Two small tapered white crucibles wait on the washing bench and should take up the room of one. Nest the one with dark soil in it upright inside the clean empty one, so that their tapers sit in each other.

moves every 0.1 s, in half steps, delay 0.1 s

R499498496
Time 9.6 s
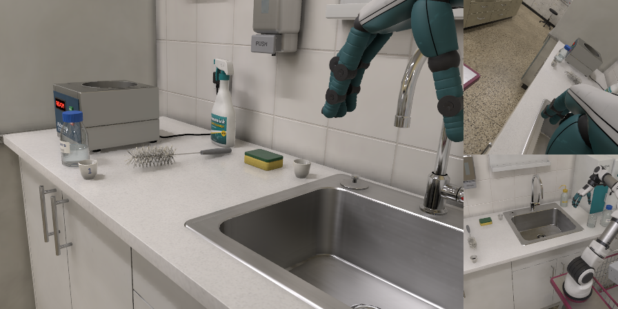C516 R530517338500600500436500576096t515488623i521606624m504606625r487607622e468478275

Rm500498500
Ri498500500m500481499r500489501
Ri496500500m500456485r500458494
Ri495500500m502446462r502437467
Rm502461457r503451448
Ri498500500m502484470r502480459
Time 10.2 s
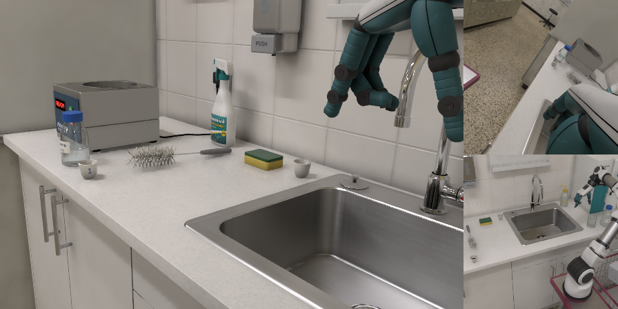C516 R530517338500600500436500576073t515488623i516604624m505547590r489542589e468478275

Rr501497481
Rm500499494r500499493
Rt500501500i500499500m500500496r500500495
R491500510500504500500t500512501i500489501m500500497r500501496
R477504525501508502500t500515501i500487501
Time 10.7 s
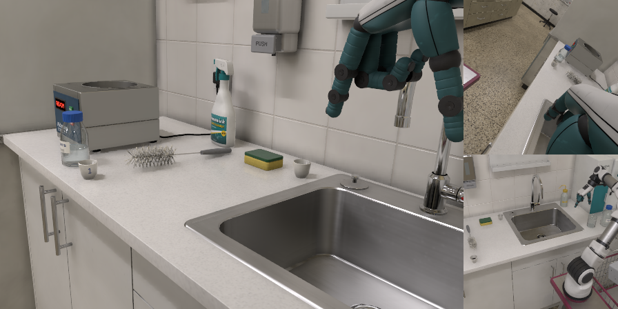C516 R528517340500600500437500578060t515495624i515597625m506544575r490540566e467478275

R458510547501514504500t500512501i500489501
R443514565501520504500t500513501i500486501m500500499r500500499
R432516578501524504500t500503500i500497500m501500500r500499500e449458518
R431518580501524504500t500515500i500487500m500500498r500500499e448458525
R431518580501524504500t500498500i500503500m500500501r500500501e450462527
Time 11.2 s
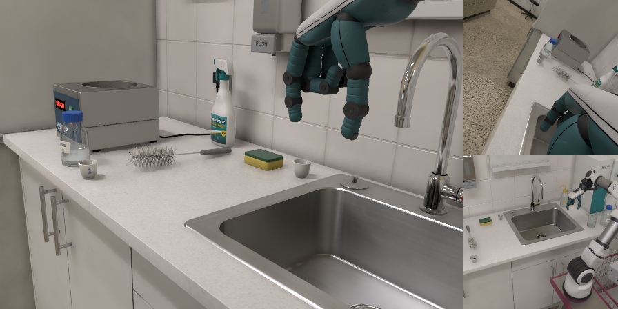C516 R515521356497600500451498587039t515509625i515584626m507544574r490540566e456469278

R432518582502526506500m500500501e453464530
R431516580502526506500m500500501
R431516580501526504500t500497499
R431516580501524504500
R433518580502524506500
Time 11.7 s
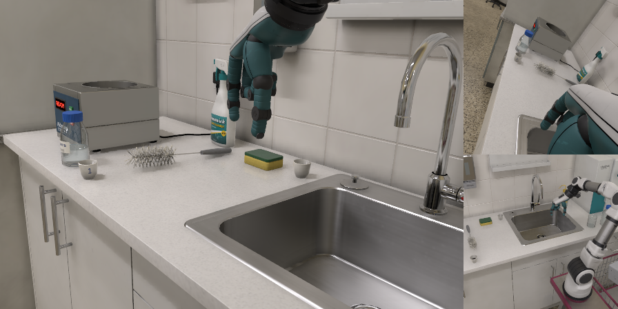C516 R495527381492600501474497597045t515506624i515588626m506544574r490540566e444460287

R430518583502524506500e457472545
R432516578501524504500e455474546
R432516578501524504500e459478545
R431518580504526505500e461480546
R432518578504524505500e464484547
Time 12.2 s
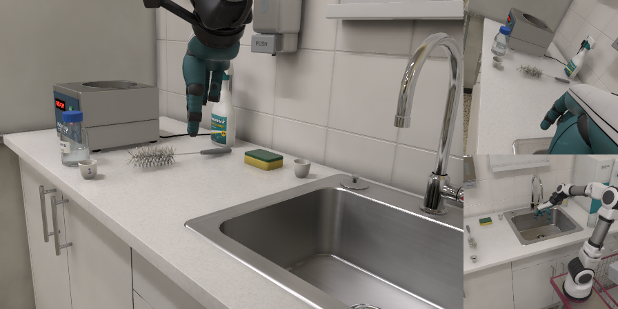C516 R476533404488599505497495600045t515505624i515588626m506544574r490540566e433453300

R431518580501524504500e467484550
R434516577501524504500
R432516578501524504500
R431516578502524506500
R429516581502524506500
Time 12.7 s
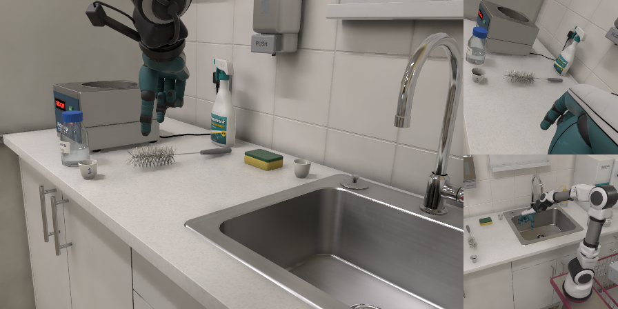C516 R460538423486599507517495598045t515505624i515588626m506544574r490540566e424450315

R431516580501524504500
R434516577501524504500
R431516580501526504500
R432516578501524504500
R431518578502524506500
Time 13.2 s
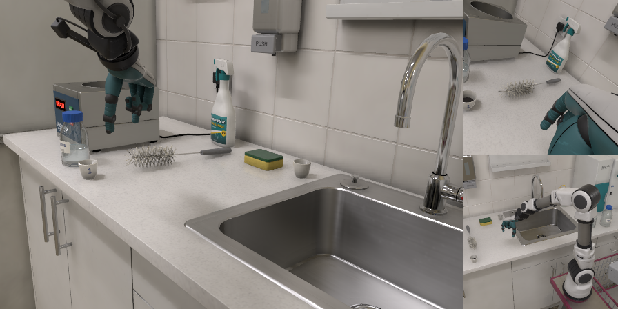C516 R440544448483598511541497591045t515505624i515588626m506544574r490540566e412450334

R432518578502524506500
R432522578501524504500
R434528575503524503500
R436534574503526503500
R436540574502526506500
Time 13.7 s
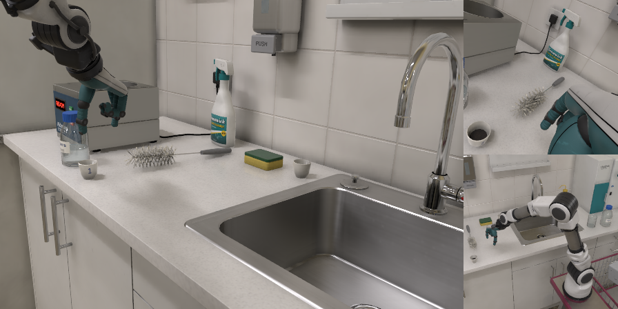C516 R424551468483597515559498581045t515505624i515588626m506544574r490540566e390457356

R446542562501522504500e408556574
R458542549501518504500e423554562
R468534535501514502500e444544546
R478524523501510502500e462532531
R486514514
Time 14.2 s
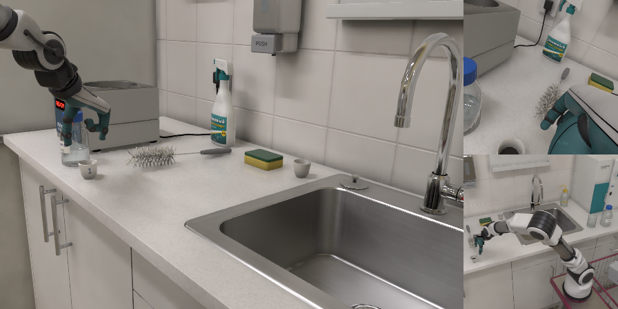C516 R413562481482597518571500570045t515505624i515588626m506544574r490540566e372470370

R495502504503502501500
hold
hold
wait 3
R501494496
R502492493
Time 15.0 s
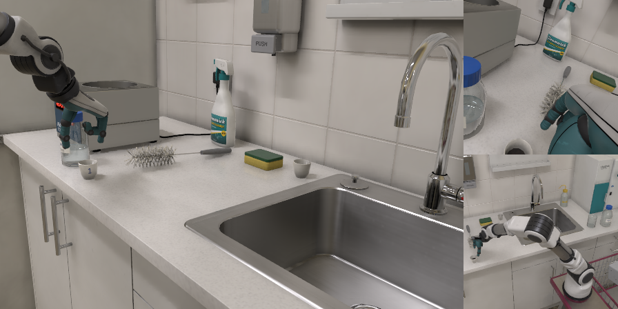C516 R412562482482596519572500570045t515505624i515588626m506544574r490540566e371470371

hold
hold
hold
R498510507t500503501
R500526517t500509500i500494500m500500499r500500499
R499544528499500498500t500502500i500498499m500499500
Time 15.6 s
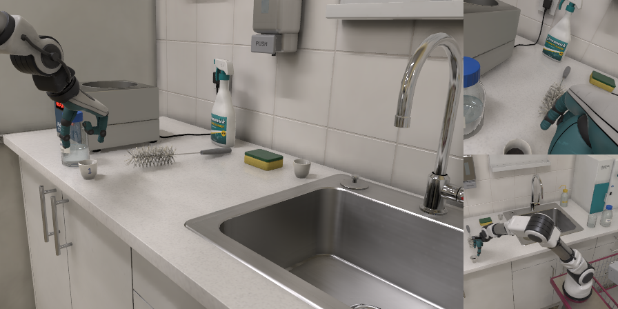C516 R413564482482596519572500570043t515507625i515588626m506544574r490540566e371472373

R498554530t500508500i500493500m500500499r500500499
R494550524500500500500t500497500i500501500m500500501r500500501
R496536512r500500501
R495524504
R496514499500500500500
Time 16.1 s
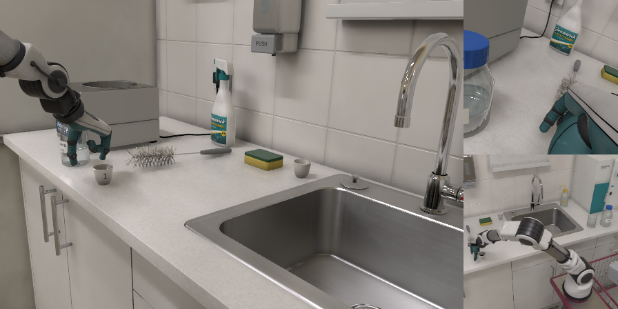C516 R412576489482597518572500570039t515509624i515584626m506543575r490540566e371478382

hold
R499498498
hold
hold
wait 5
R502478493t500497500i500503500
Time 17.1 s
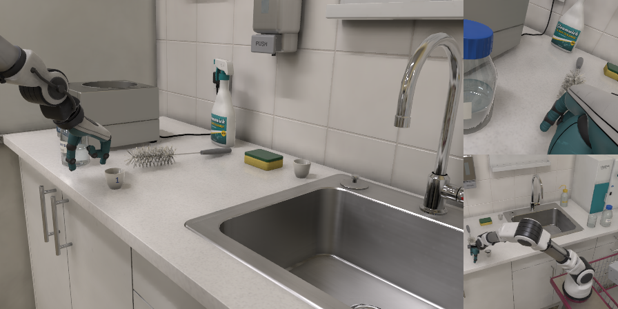C516 R411578489482597518572500570041t515508624i515585626m506543575r490540566e371479383

R509458488
R526448473
R546452462
R561468450
R569488445
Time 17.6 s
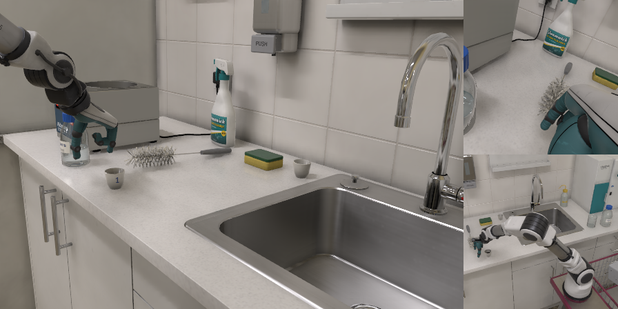C516 R422568480482597518572500570045t515506624i515588626m506543575r490540566e378470375

R568508446
R556524456
R533532473
R508534493
R494528502
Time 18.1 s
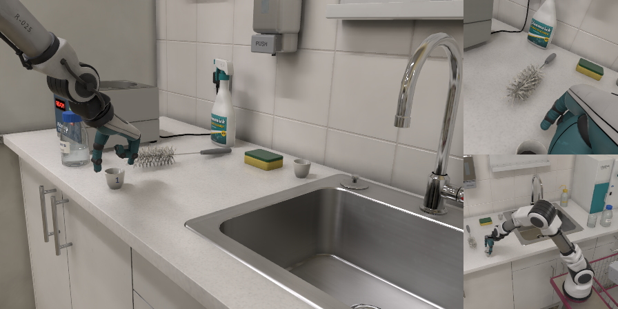C516 R432576474482597518571500570045t515506624i515588626m506543575r490540566e392466375

R496518501
R497506499
R499500498
hold
hold
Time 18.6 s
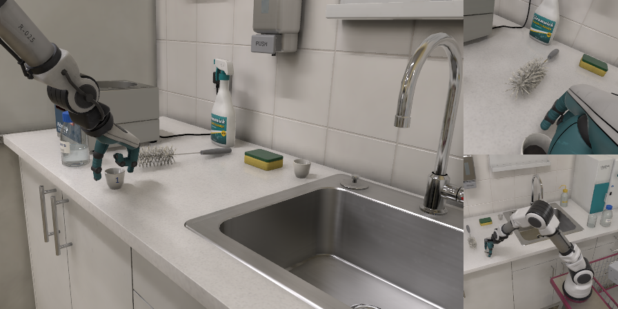C516 R431578474482597518572500570045t515506624i515588626m506543575r490540566e392467377

Rt500505500i500496500
hold
Ri500496500
Rt500504500i500496500
Rt500504500i500496500
Ri500495500
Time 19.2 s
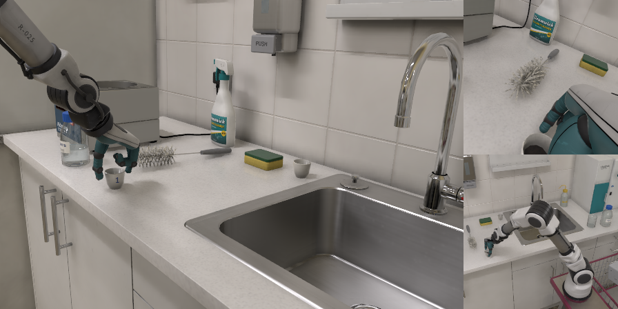C516 R431578474482597518572500570035t515513624i515581626m506543575r490540566e392467377

Rt500503500i500495500
Rt500503500i500495500
Rt500504500i500495500
Rt500504500i500495500
Rt500504500i500495500
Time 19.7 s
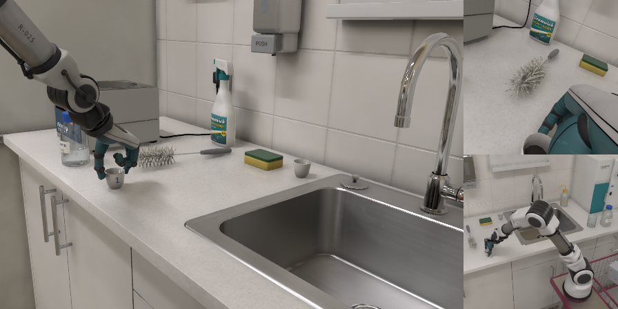C516 R431578474482597518572500570026t515518624i516573626m506543575r490540566e392467377

Rt500504500i500494500
Rt500501500i500498500
Rt500506499i500494498m500500498r500500498
Rt501510498i501490497m500500497r500500497
Rt501512498i501489497m500500497r500500497
Ri501489498m500500497r500500497
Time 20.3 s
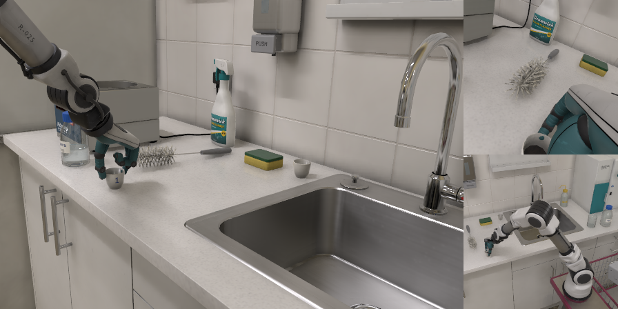C516 R431578474482597518572500570023t515519624i515571625m506544572r490540564e392467377

Rt500512498m500500497r500500497
Rm500500497r500500497
Rm500500497r500500497
hold
R501492496m500500497r500501497
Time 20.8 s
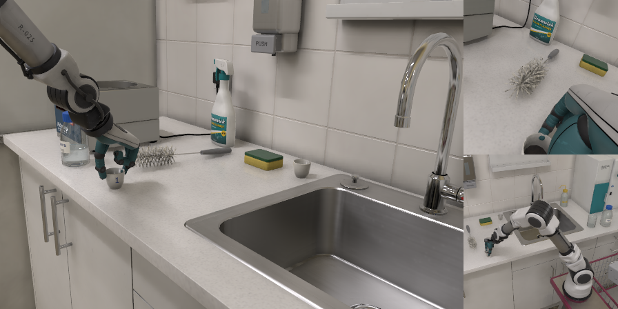C516 R431578474482597518572500570023t515519624i515571625m506544568r490540559e392467377

R501478496
R501462497m500500497
R504440499501502502500r500501499
R515426501
R541420507500504500500m500501499r500501499
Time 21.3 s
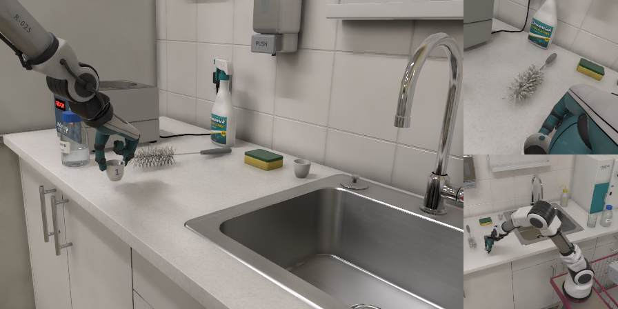C516 R432569474482597519572500569023t515519624i515571625m506544564r490542557e389464371

R566428512500506500500
R586452515500508500500
R602476518500508500500
R607494519502508499500
R609498520502508499500e553522547
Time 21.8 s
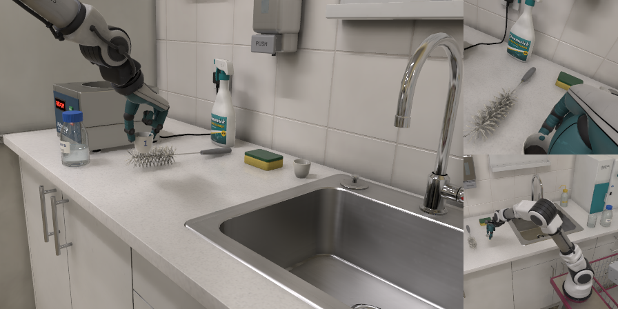C516 R456557479483597520577500564023t515520624i515571625m506545563r490542556e398466377

R607498519502508499500e554526549
R607500519500506500500e556530548
R609500518500506500500e559532546
R607500521502508499500
R609498520502508499500
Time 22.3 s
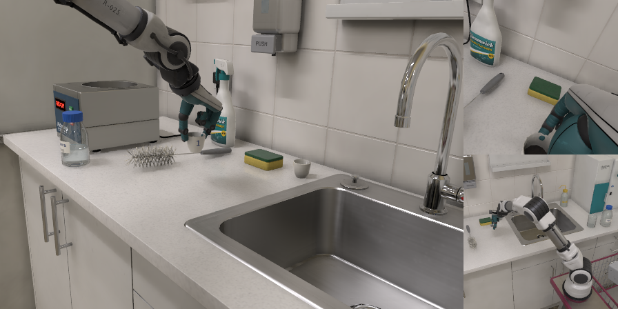C516 R482558485484597520580501560023t515520624i515571625m506545563r490542556e413474389

R607500521502508499500
R609500520502508499500
R609500520502508499500
R609498520502508499500
R607498519502508499500
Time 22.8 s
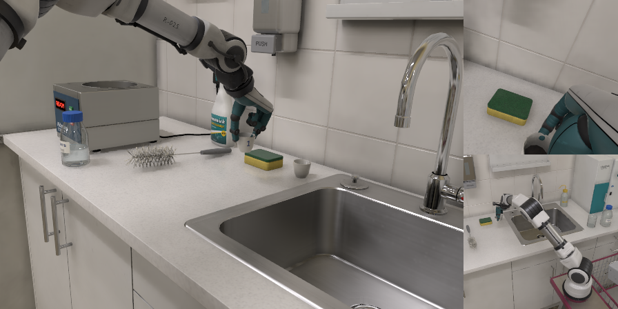C516 R511559491485597522584501554023t515520624i515571625m506545563r490542556e431487399

R609500520502508499500
R605500519502508499500
R591500516502506499500
R577498513502506499500
R556498507
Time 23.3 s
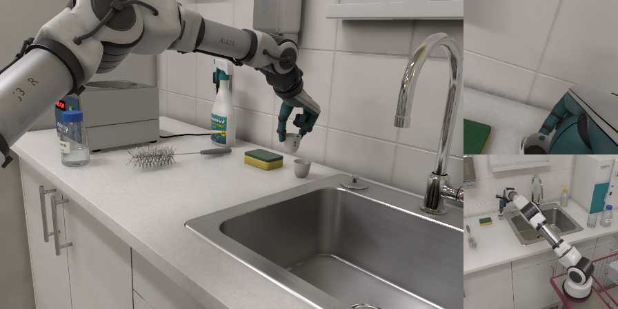C516 R540560497487597523588500548023t515520624i515571625m506545563r490542556e452506405

R537498503
R518496502502502499500
hold
hold
hold
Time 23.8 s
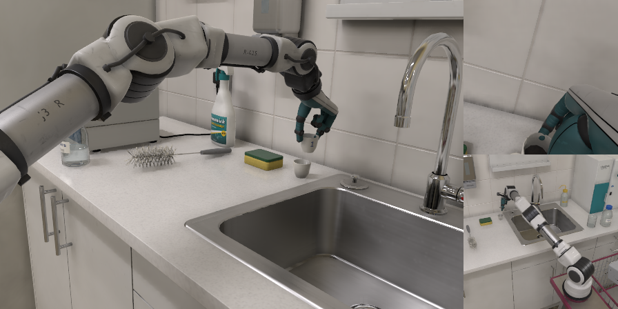C516 R545560498488596523588500547023t515520624i515571625m506545563r490542556e458511405

R493504509
R486514520
R485526518
R491532510500498500500
R496532501
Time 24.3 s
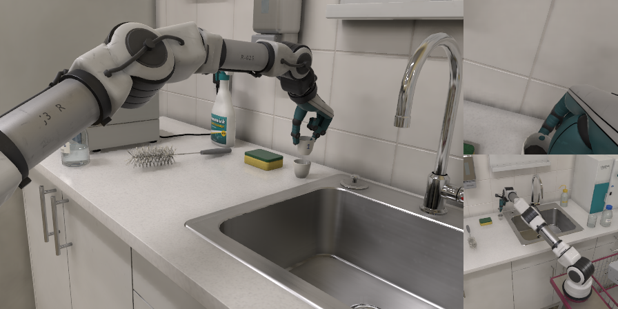C516 R543566502488596523588500547023t515520624i515571625m506545563r490542556e457514407

R499528498500500500500
R499522496
R499518496
R499512496
R499506496
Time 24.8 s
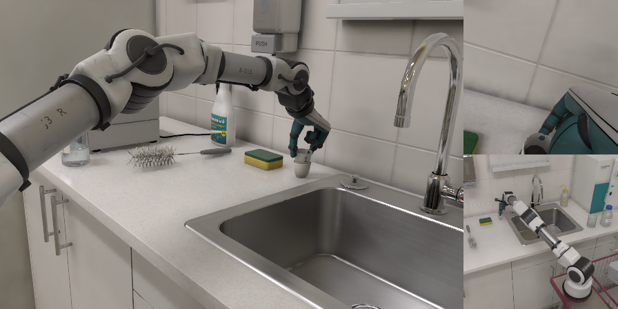C516 R543572502487596523588500547023t515520624i515571625m506545563r490542556e457516408

R501502496
hold
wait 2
Rt500509499i501491499r500501500
Rt500503500i500497500r500501500
Rt500499500i500501500r500499500
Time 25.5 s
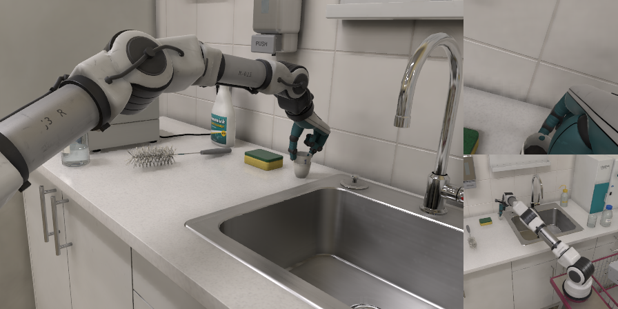C516 R543573502487596523588500547025t515518624i515572626m506545563r490542556e457516408

Rt500497500i500503500r500499500
Rt500495500i500505500
Rt500491500i500511500m500499505r500499504
Rt500494500i500509500m500500506r500499505
Rm500500506r500500506
Rm500500506r500499506
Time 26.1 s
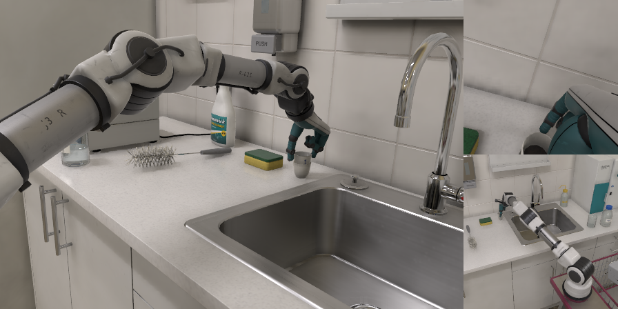C516 R543573502487597523588500547038t515510624i515583626m506544570r490541562e457516408

Rm500499505
R499494496r500499503
R502478493
R504456488
R510426479
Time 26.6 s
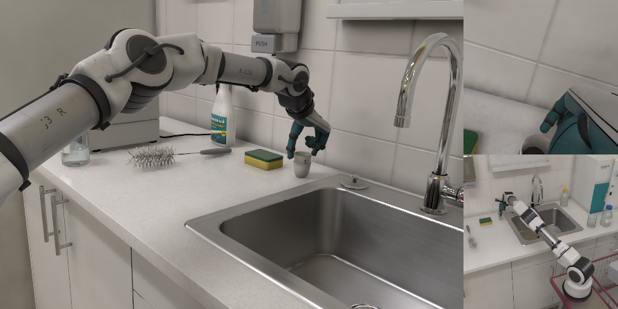C516 R543568501487596523588500547038t515510624i515583626m506543574r490540566e457514407

R510402475
R510404475499500498500
R508426480
R504458488
R500484494
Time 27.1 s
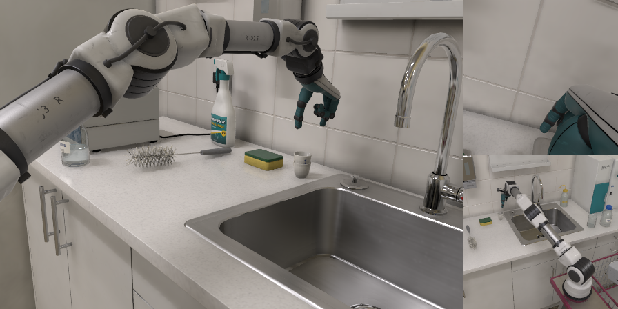C516 R546550497488597523588500547038t515510624i515583626m506543574r490540566e459509403

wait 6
R501496496
hold
hold
hold
hold
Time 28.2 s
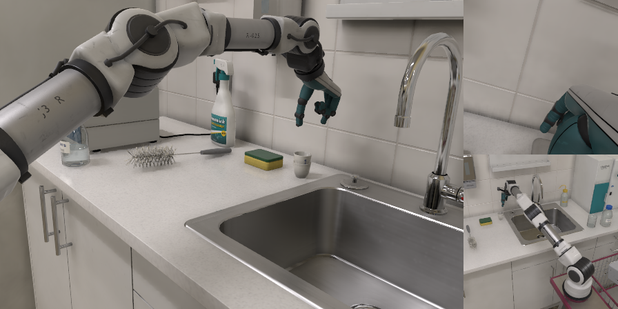C516 R546550497488597523588500547038t515510624i515583626m506543574r490540566e460509403

hold
hold
hold
R499496496
